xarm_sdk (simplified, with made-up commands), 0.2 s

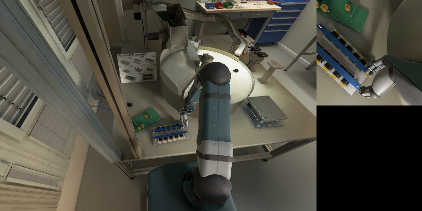R 475 -72 87, -59 -8 -80, 79 11 -60, 41, tips 15 19 124, 24 75 126, 6 75 126. Base. Camera 15 166 919, 62 -5 -79, -8 -100 0
arm.set_servo_cartesian([475.3, -72.0, 87.4, -143.2, 0.0, 98.0])
arm.set_gripper_position(366)
arm.move_thumb(15.1, 18.8, 123.9)
arm.move_index(23.6, 74.9, 125.7)
arm.move_middle(6.3, 75.4, 125.8)
base.move(0.0, 0.0, 0.0)

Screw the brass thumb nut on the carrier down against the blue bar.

arm.set_servo_cartesian([477.2, -78.4, 89.3, -143.2, 0.0, 118.5])
arm.set_gripper_position(392)
arm.move_thumb(15.5, 18.5, 124.0)
arm.move_index(24.6, 78.9, 125.7)
arm.move_middle(6.2, 77.7, 126.3)
base.move(0.1, 0.0, 0.0)
